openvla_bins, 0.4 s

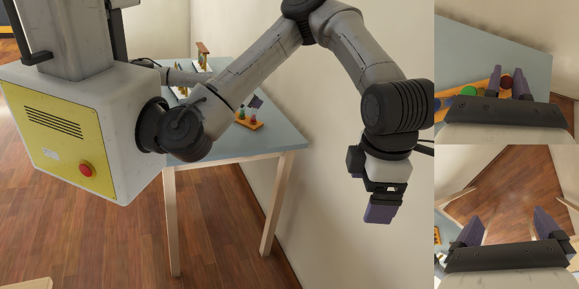R 267 84 503, 10 79 61, -17 61 -77, 94. L 163 -175 1188, 73 27 63, 42 54 -72, 23. Base. Camera 658, 5 -81 -58

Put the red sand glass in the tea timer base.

128 128 128 128 128 128 255 124 116 108 128 128 128 35 128 128 128
